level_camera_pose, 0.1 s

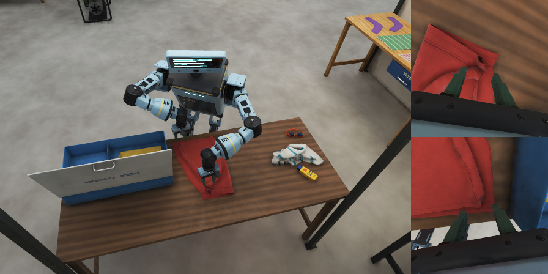R -131 1386 1200, -8 100 -2, -92 -8 -39, 49. L 58 1383 859, 6 98 -17, -92 -1 -39, 49. Base. Camera 1488, 2 75 66, 100 -3 0
R467846550492600498408492461049 L514846465506598483408499461049 B500500500

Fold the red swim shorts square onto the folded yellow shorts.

R466851551492600498407492464049 L514849463505598483406499465049
